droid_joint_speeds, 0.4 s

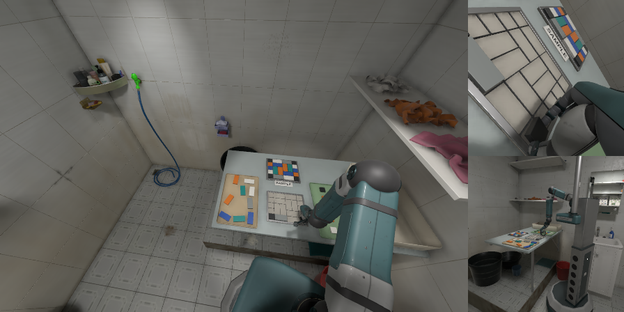R joints -4 60 121 -31 -24, 491 33 886, -5 -25 -97, 91 39 -15, 16, tips 15 25 124, 15 68 125, 7 44 67. Torso joints 840. Base. Camera 8 213 1790, 58 34 -74, 50 -86 0

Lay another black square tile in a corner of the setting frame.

[0.01, 0.00, -0.01, 0.00, -0.01, 0.83, -0.001, -0.017, 0.003, -0.001, 0.014, 0.002, 0.000, 0.000, 0.000, 0.000, 0.000, 0.000, 0.000]
